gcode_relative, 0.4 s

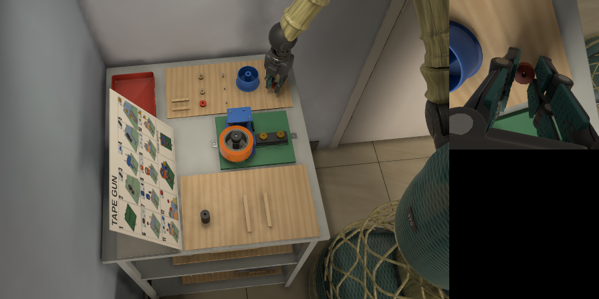R 457 -571 52, 1 0 -100, -80 60 -1, 21. Base. Camera 682 320 1286, -2 -46 -89, -100 7 -1

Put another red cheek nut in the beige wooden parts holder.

G91 G1 X-1.5 Y-2.1 Z-26.3 A0.3 B-0.1 C-0.4 S11.4
